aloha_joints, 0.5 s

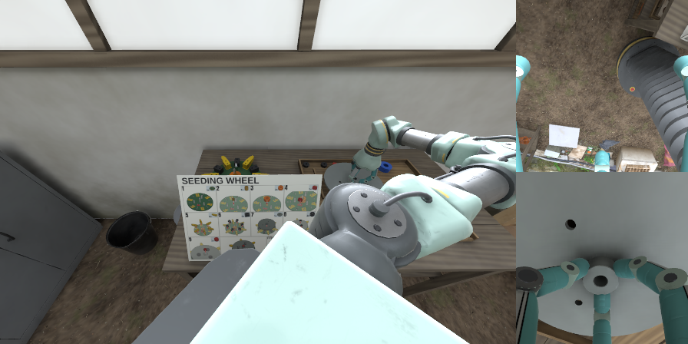R joints 92 124 -109 92 -117 86 -9, 69 -705 902, 0 -1 -100, -67 74 -1, 29, tips 0 -23 146, 18 11 146, -20 12 146. L joints 116 35 -92 90 -114 128 -79, 496 189 1209, 0 0 -100, 0 -100 0, 142, tips 0 82 147, 71 -41 147, -71 -41 147. Torso joints 413. Base. Head -50 46. Camera 74 -65 1449, 45 -53 -72, -77 -64 0
[2.028, 0.615, -1.612, 1.578, -1.991, 2.236, -1.373, 1.00, 0.000, 0.082, 0.147, 0.071, -0.041, 0.147, -0.071, -0.041, 0.147, 1.607, 2.171, -1.894, 1.602, -2.048, 1.509, -0.159, 0.20, 0.000, -0.023, 0.146, 0.018, 0.011, 0.146, -0.020, 0.012, 0.146, 0.413, 0.000, 0.000, 0.000, -0.873, 0.802]

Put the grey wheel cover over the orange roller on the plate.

[2.033, 0.614, -1.613, 1.575, -1.990, 2.240, -1.377, 1.00, 0.000, 0.082, 0.147, 0.071, -0.041, 0.147, -0.071, -0.041, 0.147, 1.584, 2.015, -1.827, 1.839, -2.117, 1.586, 0.085, 0.10, 0.000, 0.006, 0.130, -0.015, -0.008, 0.121, 0.013, -0.010, 0.121, 0.411, 0.000, 0.000, 0.000, -0.873, 0.802]
